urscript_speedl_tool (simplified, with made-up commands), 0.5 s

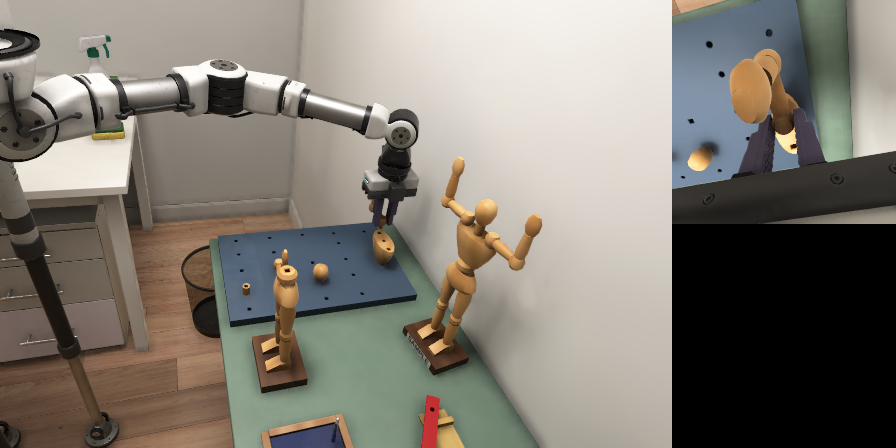R 173 583 845, 0 100 0, 96 0 29, 21. Base. Camera 1457, 7 58 81, 99 -11 0

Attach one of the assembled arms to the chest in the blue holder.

speedl(in_tool([0.000, 0.001, 0.029, 0.00, 0.00, 0.00]), a=5)
rq_move(255)
set_base([0.000, 0.000, 0.000])
